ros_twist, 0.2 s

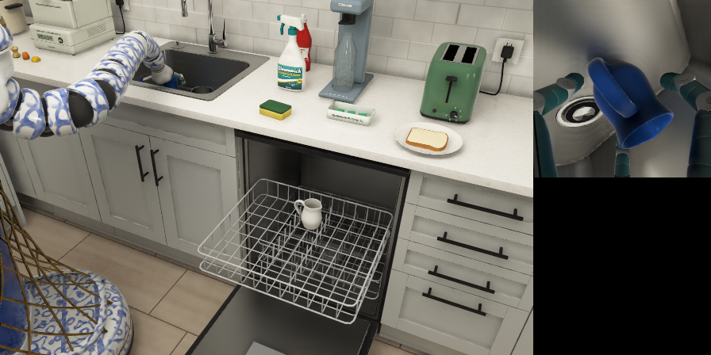R 628 570 292, 30 43 -85, 43 74 52, 96, tips 0 -56 146, 49 28 147, -48 28 147. Camera 414 -1365 1106, 27 79 -56, 95 -32 0

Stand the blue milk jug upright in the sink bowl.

twist: {linear: {x: -0.037, y: -0.045, z: 0.138}, angular: {x: 0.00, y: 0.00, z: 0.00}}
gripper: {position: 0.096}
thumb: {thumb_x: 0.000, thumb_y: 0.000, thumb_z: 0.000}
index: {index_x: 0.000, index_y: 0.000, index_z: 0.000}
middle: {middle_x: 0.000, middle_y: 0.000, middle_z: 0.000}
